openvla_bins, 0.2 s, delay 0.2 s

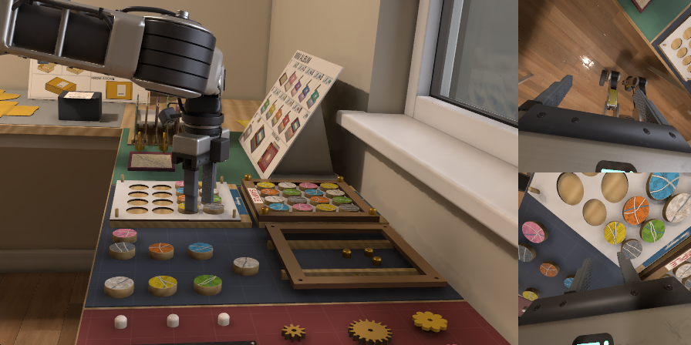R -102 47 1027, -7 96 28, 42 -22 88, 45. L -466 -243 1233, -7 96 27, 62 26 -74, 110. Base. Camera 384, 7 -96 -27

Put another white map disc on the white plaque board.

146 139 96 132 89 117 105 128 128 128 128 128 128 255 128 128 128
